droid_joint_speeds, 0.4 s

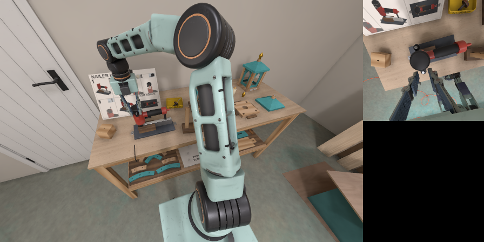R joints 9 31 47 85 -23 74 -140, 509 200 207, 0 -1 -100, 0 -100 1, 30. Torso joints 282. Base. Camera -3 111 618, 66 -20 -72, -30 -96 0

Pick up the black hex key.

[0.01, -0.34, 0.14, 0.32, 0.21, -0.03, 0.16, 0.78, 0.000, 0.000, 0.000, 0.000]
